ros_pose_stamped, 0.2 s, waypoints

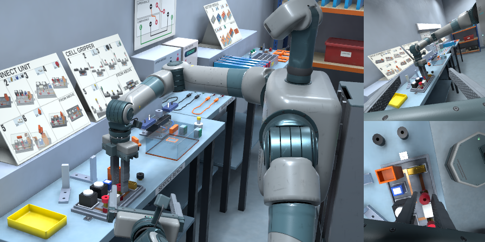R 566 -146 61, 0 0 -100, -80 60 0, 37. L 397 272 273, 26 -96 -7, -95 -25 -18, 128. Base. Camera 174 1310 868, 13 -93 -36, -99 -15 4
right_pose: {position: {x: 0.5665, y: -0.1458, z: 0.0610}, orientation: {x: -0.449, y: 0.894, z: 0.002, w: 0.000}}
right_gripper: {position: 0.0369}
left_pose: {position: {x: 0.3972, y: 0.2723, z: 0.2733}, orientation: {x: 0.540, y: -0.494, z: 0.576, w: 0.364}}
left_gripper: {position: 0.1280}
base: {forward: 0.0000, left: 0.0000, turn_left: 0.000}

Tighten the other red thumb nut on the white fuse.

right_pose: {position: {x: 0.5664, y: -0.1459, z: 0.0609}, orientation: {x: -0.310, y: 0.951, z: 0.001, w: 0.002}}
right_gripper: {position: 0.0000}
left_pose: {position: {x: 0.3973, y: 0.2724, z: 0.2734}, orientation: {x: 0.539, y: -0.495, z: 0.576, w: 0.363}}
